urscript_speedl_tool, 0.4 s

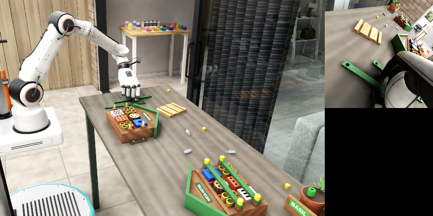R -143 723 1554, 0 100 0, 47 0 -88, 1, tips 25 50 154, 26 82 156, 9 62 95, -14 58 85, -30 57 77. Base. Camera 720, 2 44 90, 100 -4 0

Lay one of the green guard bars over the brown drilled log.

speedl(in_tool([-0.006, 0.012, -0.062, 0.00, 0.00, 0.00]), a=5)
rq_move(255)
set_thumb([0.000, 0.000, 0.000])
set_index([0.000, 0.000, 0.000])
set_middle([0.000, 0.003, -0.010])
set_ring([-0.002, 0.003, -0.009])
set_little([-0.001, 0.003, -0.007])
set_base([0.000, 0.000, 0.000])
